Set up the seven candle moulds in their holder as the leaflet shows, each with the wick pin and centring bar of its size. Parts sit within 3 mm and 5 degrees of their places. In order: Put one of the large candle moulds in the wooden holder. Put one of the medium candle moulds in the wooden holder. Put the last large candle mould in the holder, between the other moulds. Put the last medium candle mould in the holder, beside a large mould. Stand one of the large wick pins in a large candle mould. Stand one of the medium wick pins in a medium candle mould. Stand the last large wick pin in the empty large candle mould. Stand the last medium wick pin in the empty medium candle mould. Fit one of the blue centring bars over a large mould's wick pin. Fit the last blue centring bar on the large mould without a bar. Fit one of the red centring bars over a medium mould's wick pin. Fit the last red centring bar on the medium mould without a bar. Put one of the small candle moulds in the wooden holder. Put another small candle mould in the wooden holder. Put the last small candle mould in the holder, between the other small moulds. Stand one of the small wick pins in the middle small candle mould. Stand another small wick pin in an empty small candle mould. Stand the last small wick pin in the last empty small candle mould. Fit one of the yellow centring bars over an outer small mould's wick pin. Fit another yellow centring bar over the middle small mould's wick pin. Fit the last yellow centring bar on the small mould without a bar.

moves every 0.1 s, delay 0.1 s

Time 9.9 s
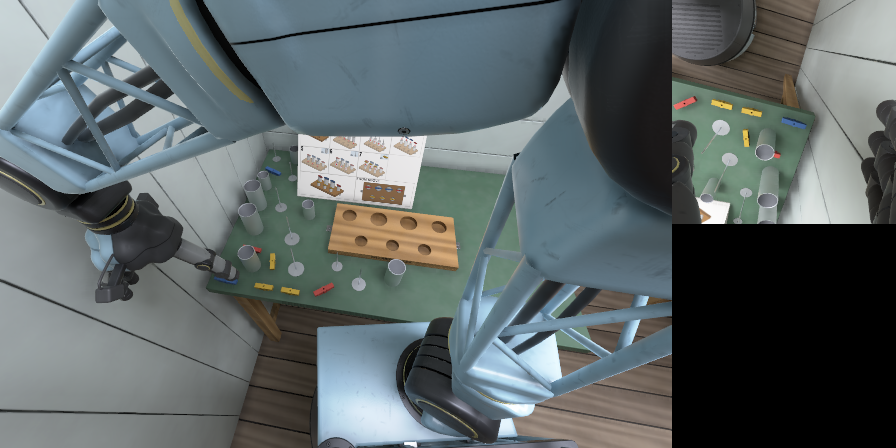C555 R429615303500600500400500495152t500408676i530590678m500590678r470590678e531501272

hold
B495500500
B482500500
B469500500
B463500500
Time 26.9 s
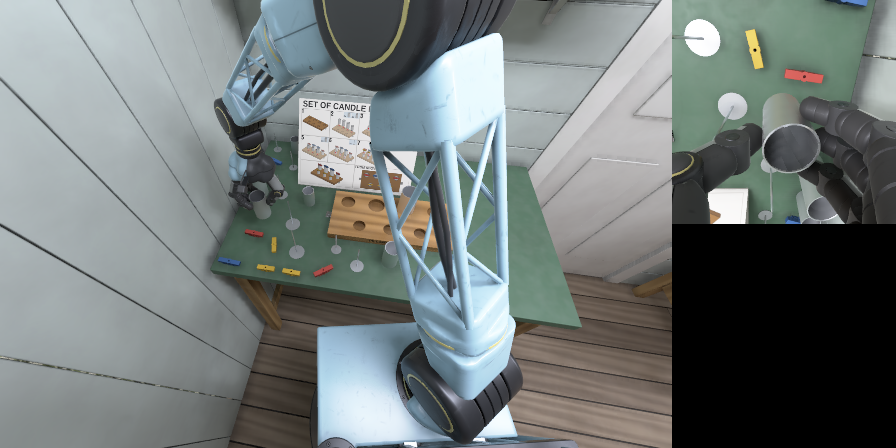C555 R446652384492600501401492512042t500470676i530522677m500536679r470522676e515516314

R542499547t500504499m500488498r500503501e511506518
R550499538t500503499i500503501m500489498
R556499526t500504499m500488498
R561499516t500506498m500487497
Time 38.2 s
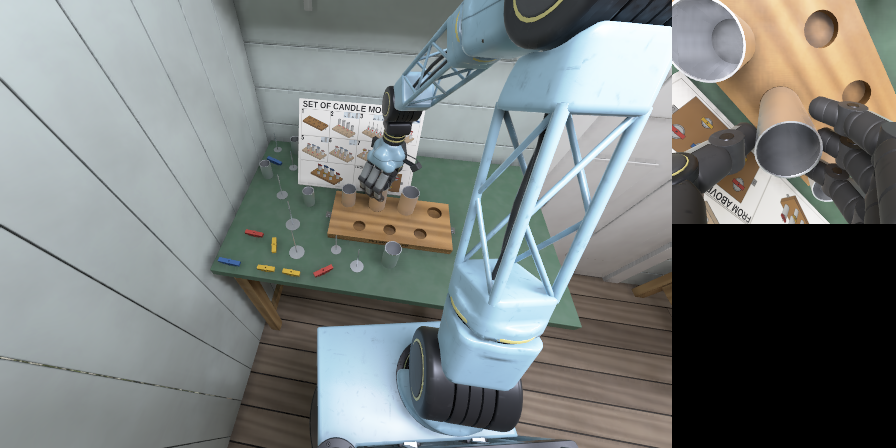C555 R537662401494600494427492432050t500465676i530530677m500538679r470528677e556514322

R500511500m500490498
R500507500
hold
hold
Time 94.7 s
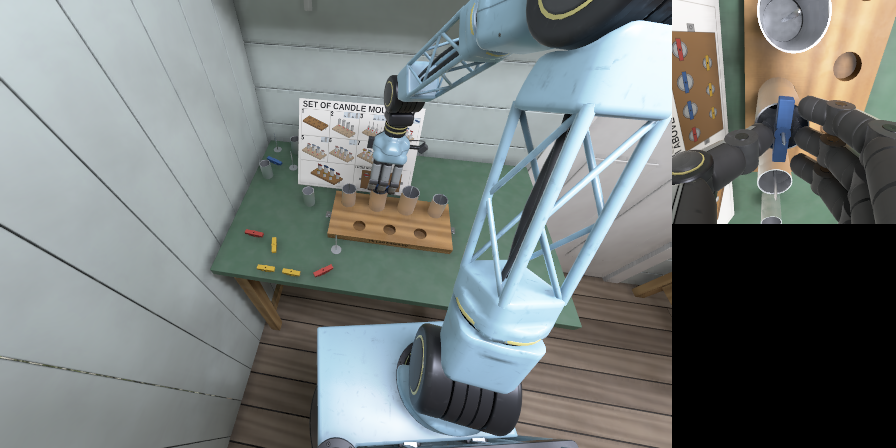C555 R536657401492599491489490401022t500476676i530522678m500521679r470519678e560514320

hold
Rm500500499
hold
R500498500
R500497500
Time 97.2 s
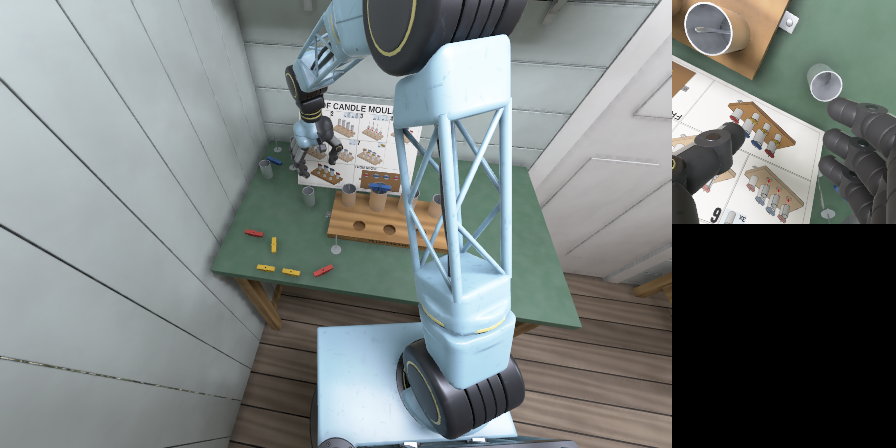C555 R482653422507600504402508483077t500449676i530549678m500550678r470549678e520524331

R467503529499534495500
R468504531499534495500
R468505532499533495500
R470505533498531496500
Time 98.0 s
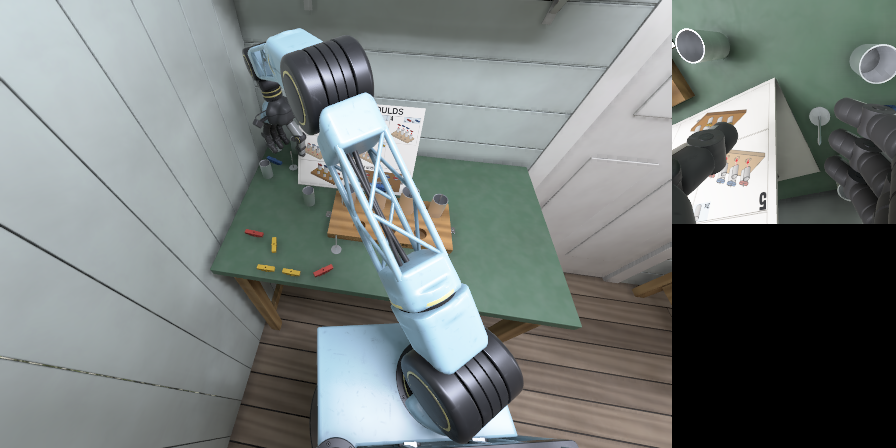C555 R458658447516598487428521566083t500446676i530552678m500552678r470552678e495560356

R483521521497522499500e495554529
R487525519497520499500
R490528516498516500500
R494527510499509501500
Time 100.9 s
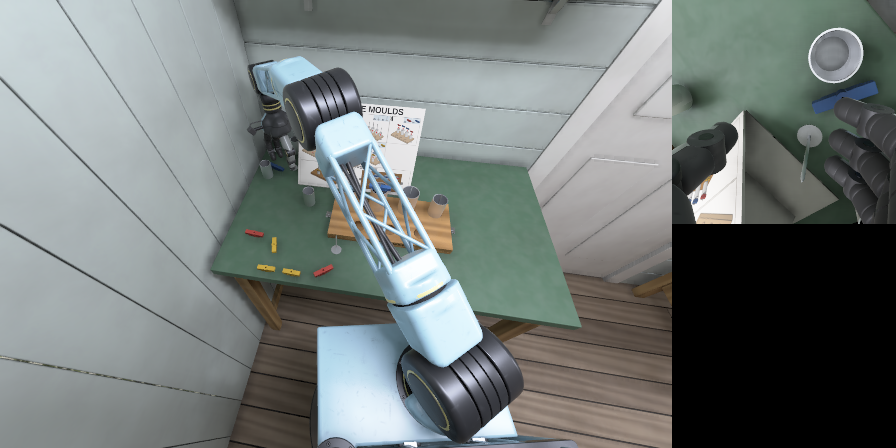C555 R453668447509598484442519579083t500446676i530552679m500552678r470552678e496566360

R484497508506479510500
R477517514505477511500
R473526517504477512500
R481528513503484510500
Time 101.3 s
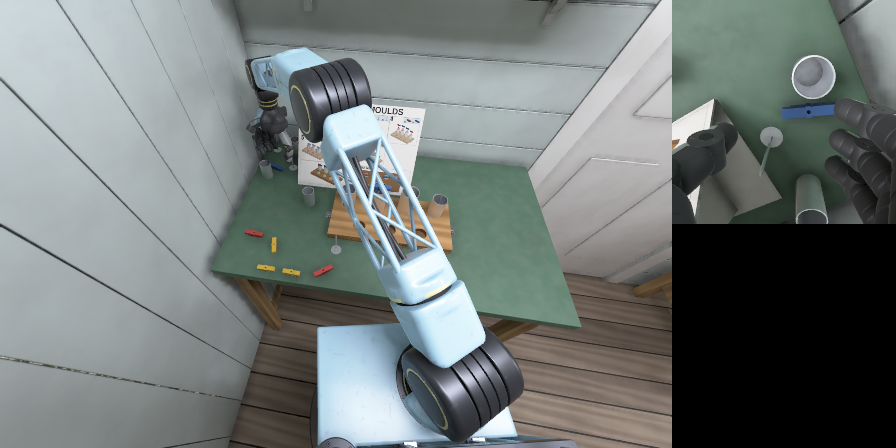C555 R444671453498600491418503557084t500445676i530552678m500552678r470552678e499568362

R490525507502491507500
R496514501
R499505501501499501500
hold
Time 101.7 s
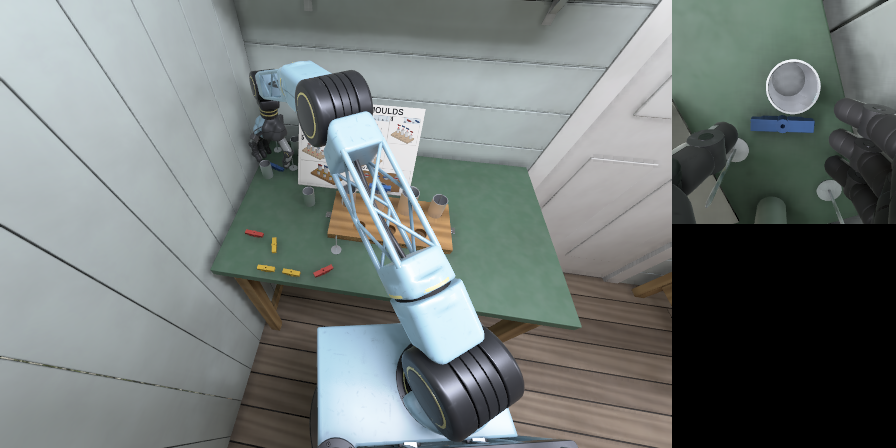C555 R441678454493599493413497550084t500445676i530552678m500552678r470552678e499571364

hold
R501508500t500502500i500498500m500498500r500498500
R502515500t500505500i500495500m500495500r500495500
R501519499t500509500i500491500m500491500r500491500
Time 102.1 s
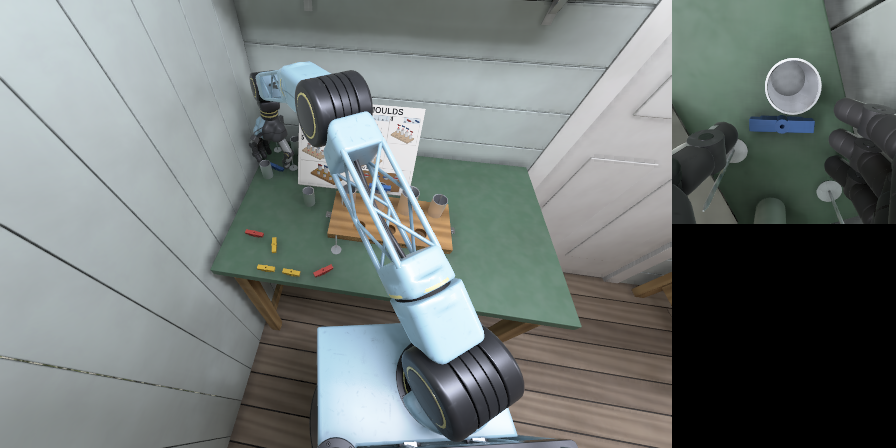C555 R441680455493599493413497550083t500446676i530552678m500552678r470552678e499571365

R500516500t500511500i500490500m500490500r500489500
R500510499t500503500i500498500m500499500r500499500
Ri500499500m500499500r500499500
Rt500499500i500498500r500498500
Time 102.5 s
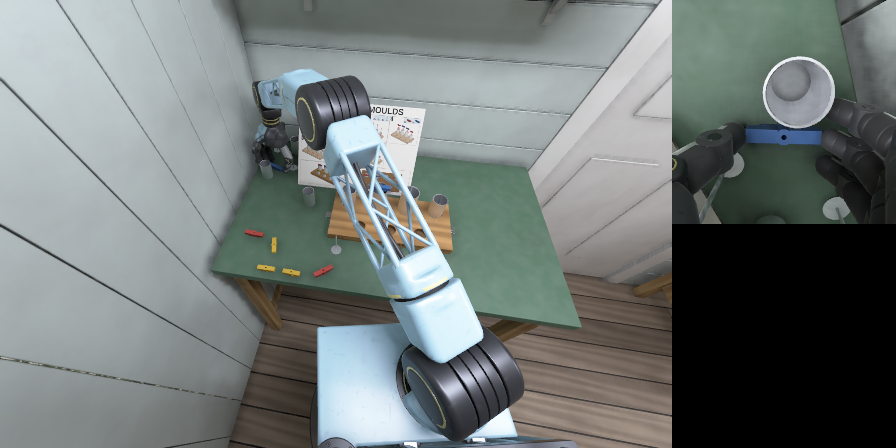C555 R441686454493599493414497550069t500453676i530544678m500546678r470545678e499574366

Rt500502500i500499500r500498500
Rt500506499i500497500m500497500r500497500
Rt500509499i500497500m500496500r500496500
R500498500m500495500
R500488500t500508499i500496499m500493499r500496499
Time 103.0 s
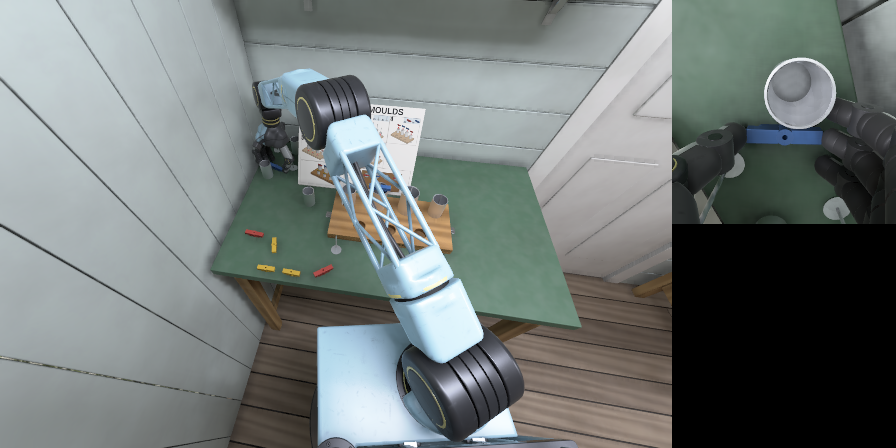C555 R441686454493599493414497550067t500455676i530542678m500545678r470542678e499574366

R501475500i500496500m500491499r500496500
R502458499500499500500m500490499
R505447498r500498500
R509439496500498500500m500492499
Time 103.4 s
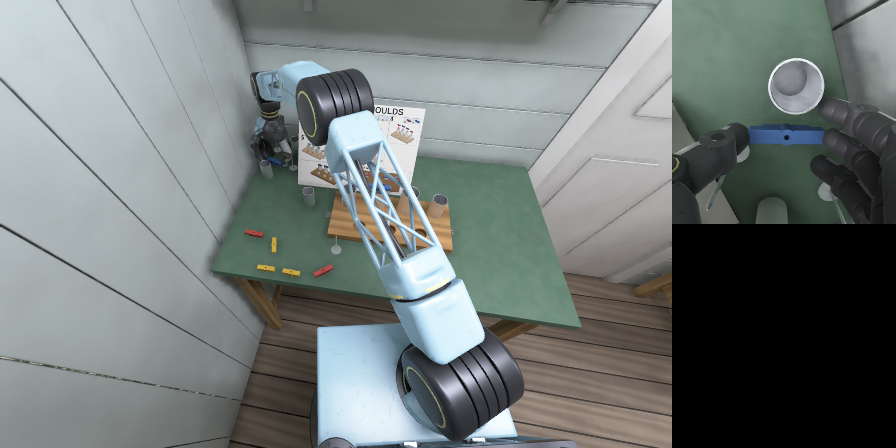C555 R441676454493599493413497550066t500457675i530538678m500546678r470537678e500569364

R515438493499497500500t500504500m500493499r500501500
R524444489499495500500t500503500i500501500
R534453484499495500500t500502500i500502500m500494499r500502500
R545469479500495500500e526457476
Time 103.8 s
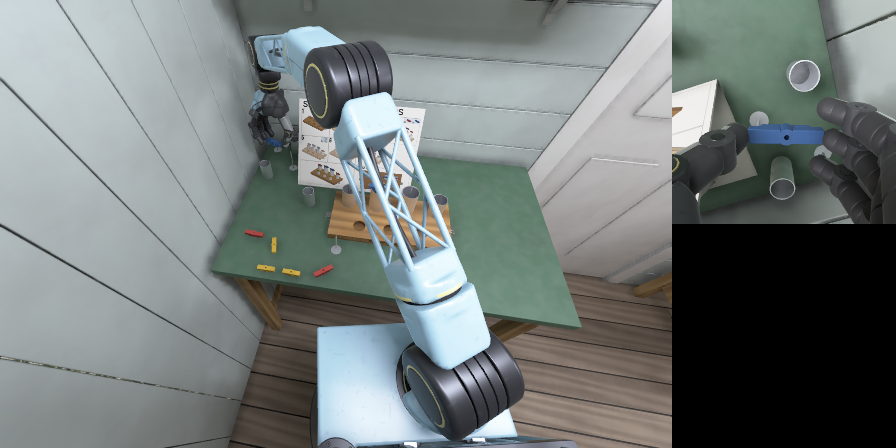C555 R447652451493599493411497546066t500456676i530537678m500546678r470537678e506555358

R553484475500495500500
R559494473499495499500t500504499m500493499
R560495472499495499500t500506499i500499500m500492499r500499500
R560495471499495499500
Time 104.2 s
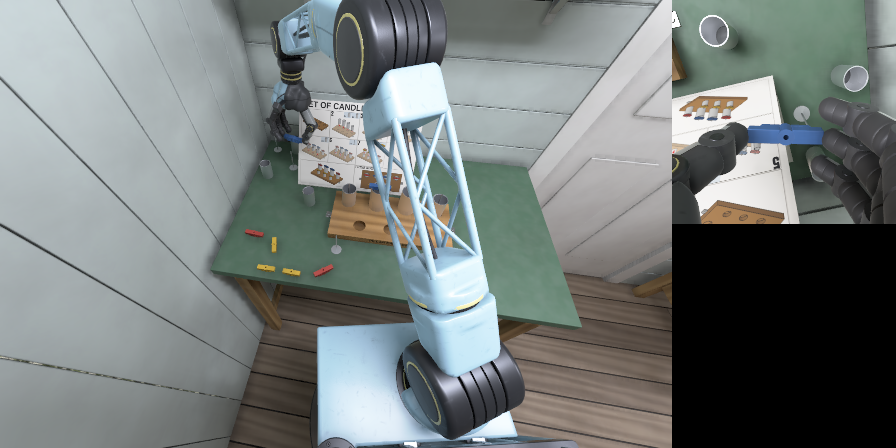C555 R472642440493599493408496539066t500456676i530539678m500545678r470538678e522533344

R560495471499495500500t500507499i500498500r500498500
R561495472499495500500i500499500r500499500
R561495473499495499500t500506500m500493500
R560495472499495499500t500505500
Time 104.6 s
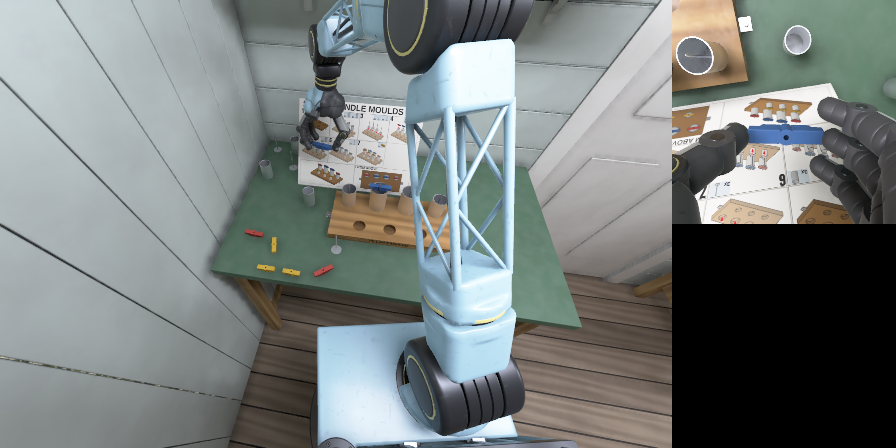C555 R497641428493599492405496532066t500456676i530537678m500545678r470537678e535521333

R560496472499495499500t500504500i500501500m500494500r500501500
R560496472499495499500t500502500
R560495472499496499500i500502500m500494499r500502500
R560495472500496499500
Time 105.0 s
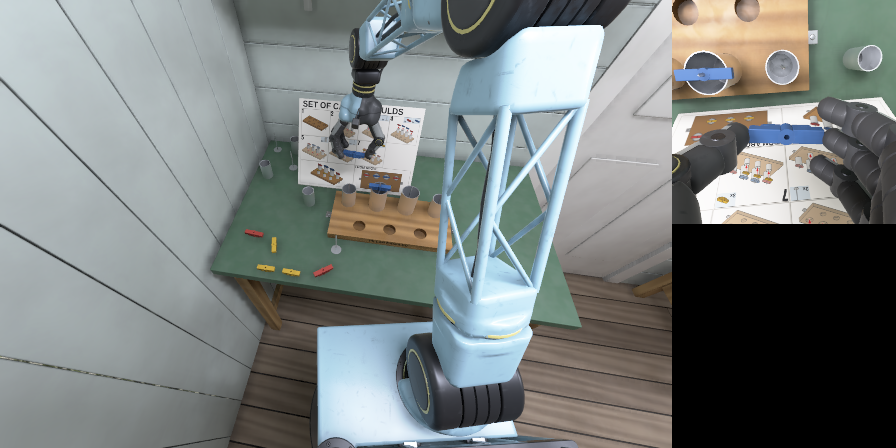C555 R519639418494599492403496525066t500457676i530538678m500546679r470538678e543515324

R560495472500496500500
R560497472499496500500m500493499
R559500474499496499500t500505499i500499500m500492499r500499500
R551510477499497499500
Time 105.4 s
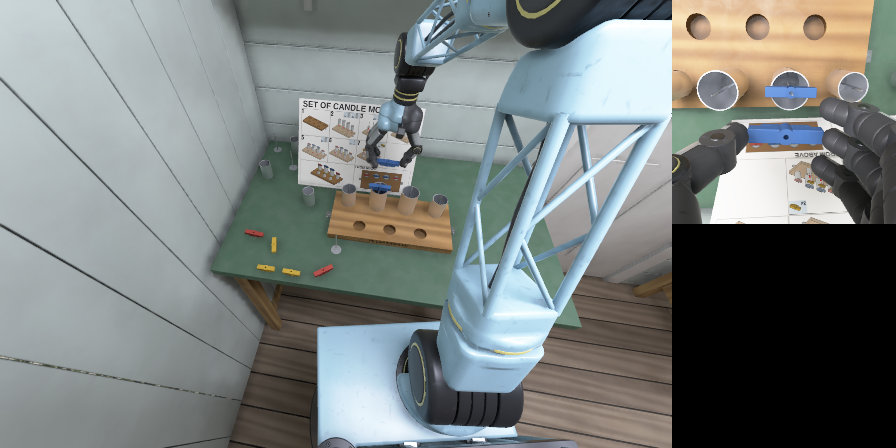C555 R544637406494599492402496520066t500456676i530539678m500545678r470539678e552509312

R539519482499498499500t500506499
R523524489499498499500m500493499
R510522496t500505499
R501513499t500504499m500494499e497503507
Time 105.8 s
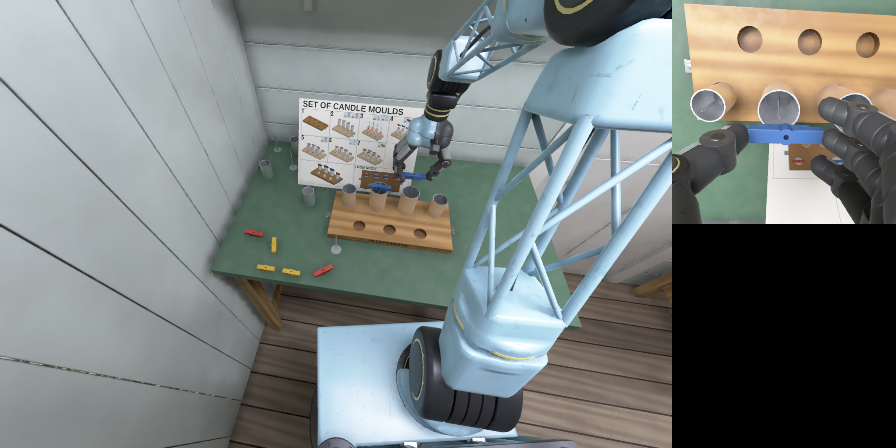C555 R561645398495599490401496515066t500456676i530538678m500545678r470538678e557509311

R499505500
hold
Rt500503500
R501501500t500504500m500493499
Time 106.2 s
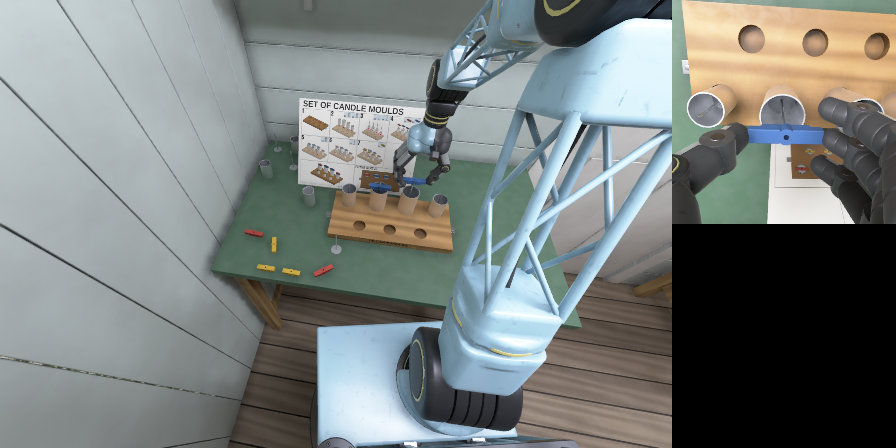C555 R561647398495599490401497515066t500456676i530538678m500546678r470538678e556509312

R501504499m500492499
R502508498500501500500
R501510498
R500510499
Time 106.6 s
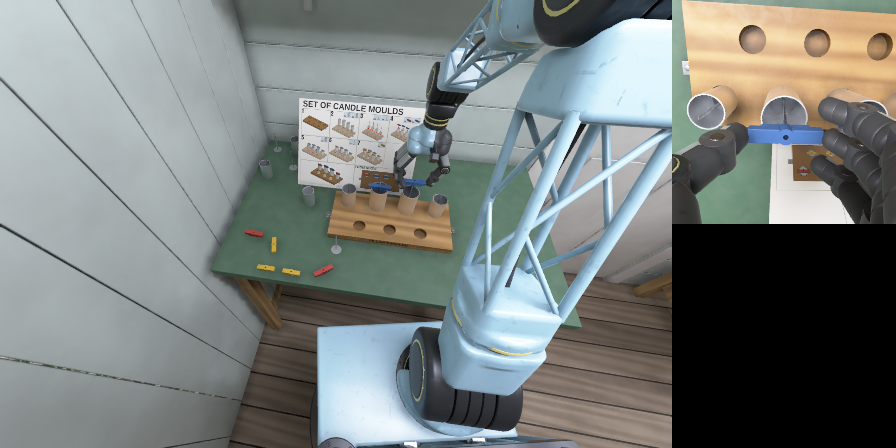C555 R562650397495599490401497516066t500456676i530538678m500545678r470538678e556510313

R500512500m500493499
R501515500
R500515500
R500513500
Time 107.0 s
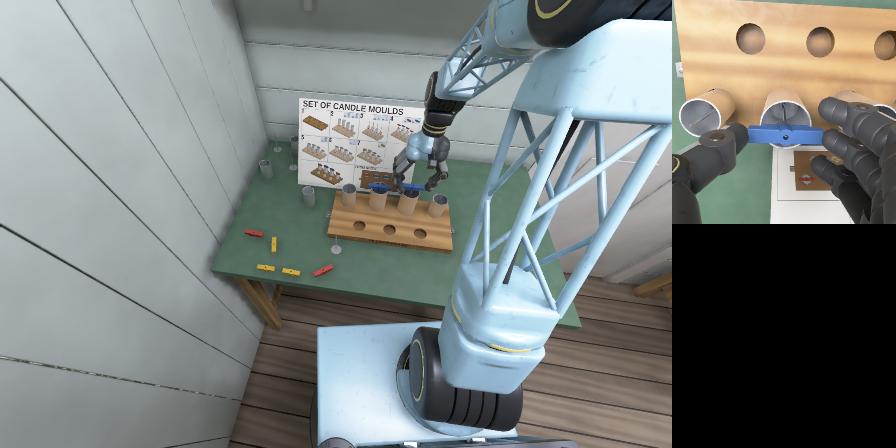C555 R562654397495599490401497516066t500456676i530538678m500545678r470538678e556511316

R500508500
hold
Rm500494500
hold
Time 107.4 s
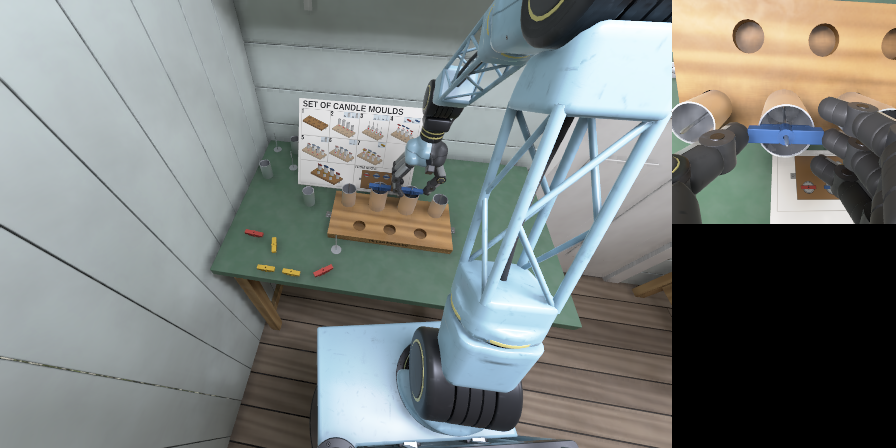C555 R562658397495599490401497516066t500456676i530538678m500545678r470538678e557512318

Rt500503500m500496500
Rt500501500m500498500
Rt500499500m500500499
Ri500501500r500501500
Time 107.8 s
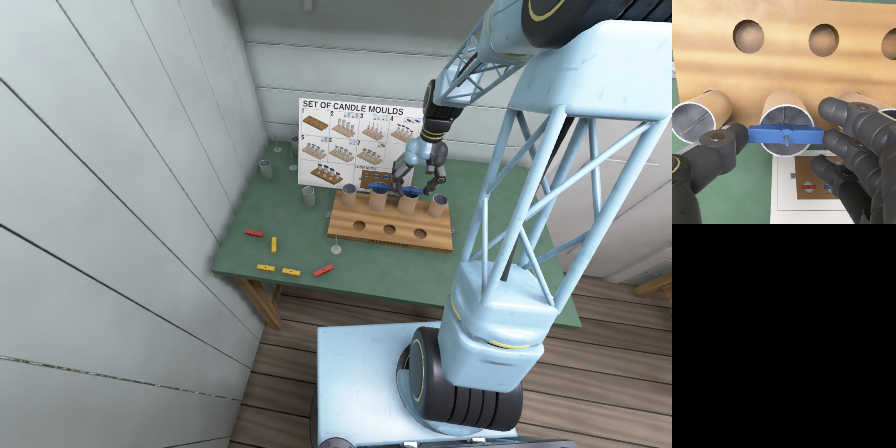C555 R562658397495599490401497516067t500456676i530538678m500546678r470538678e557512318

Rt500499500i500502500m500501500r500502500
Rt500498500m500501500
Rt500496500i500504500m500503500r500504500
Rt500493500i500509500m500506500r500509500
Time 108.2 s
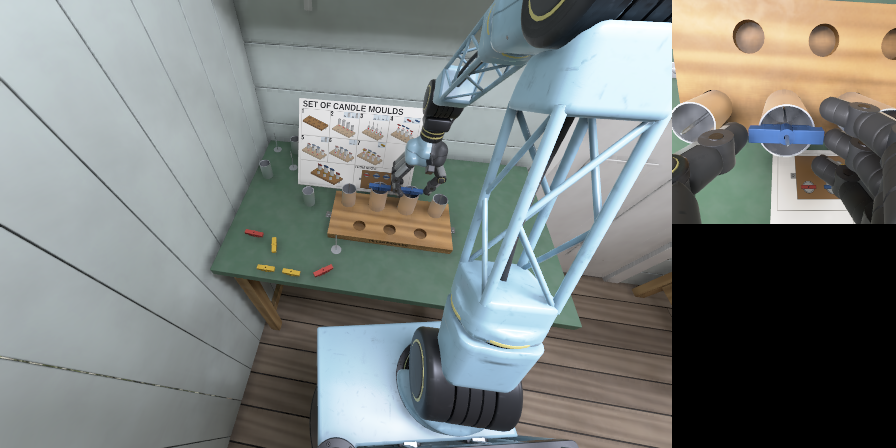C555 R562658397495599490401497516070t500455676i530540678m500548678r470540678e557512318

Rt500495500i500509500m500505500r500509500
Rm500503500
Rm500499500
hold
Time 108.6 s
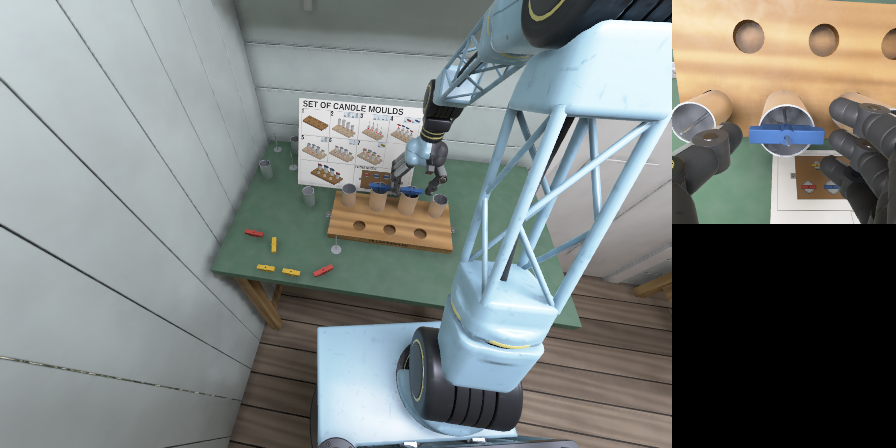C555 R562658397495599490401497516079t500449676i530549678m500552678r470548678e557512318

Rm500497500
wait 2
R500490500
R499481499t500502499i500498500m500498500r500498500
R494477495500502501500t500505499i500495500m500495500r500495500
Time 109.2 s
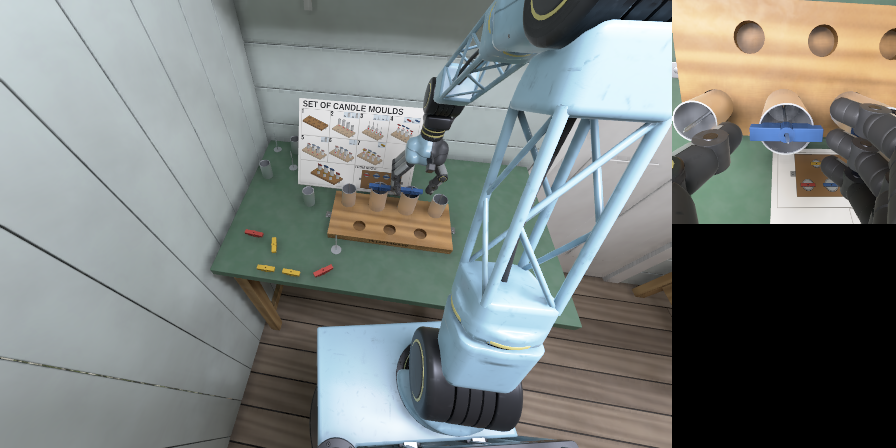C555 R562655397495599491401497516077t500449676i530549678m500550678r470548678e557512317

R487482489500504501500t500509499i500491500m500492500r500491500
R475489480501507500500t500511500i500489500m500489500r500489500
R464496471503510500500t500512500i500488500m500488500r500488500
R458502465503513500500t500511500i500488500m500488500r500488500
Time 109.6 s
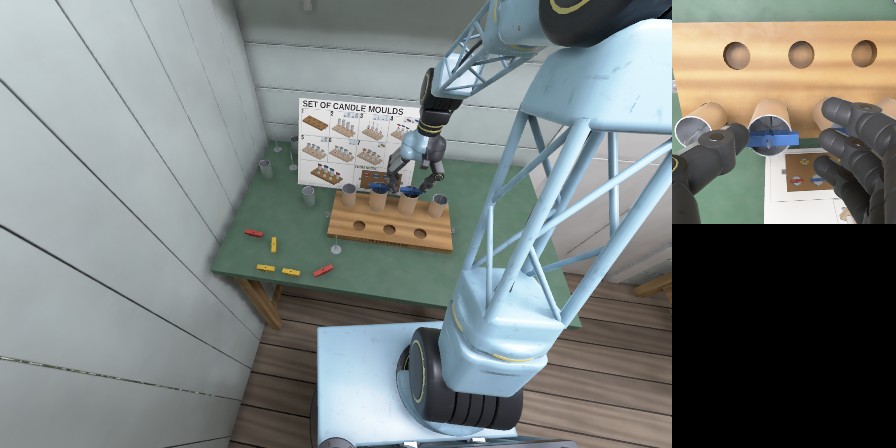C555 R552649389494600493403496526056t500460676i530538678m500539678r470538678e553507305

R457506463503515500500t500511500i500488500m500488500r500489500
R456509464503516500500t500501500i500500501m500499500r500500501
R455509464503516500500t500504500i500499500m500498500r500499500
R456509463503516499500t500501500i500498500m500498500r500498500
